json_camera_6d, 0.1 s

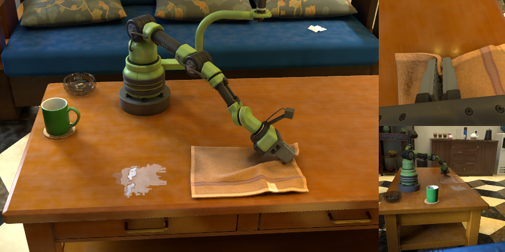R 284 84 1410, 76 62 19, -6 36 -93, 7. Camera 866, 1 -84 -54
{"arm": {"position": [0.284, 0.084, 1.410], "rotation": [0.646, -0.697, -0.311, -0.065, 0.356, -0.932], "gripper": 0.007}}

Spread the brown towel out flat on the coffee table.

{"arm": {"position": [0.293, 0.063, 1.443], "rotation": [0.664, -0.724, -0.189, 0.128, 0.359, -0.924], "gripper": 0.006}}
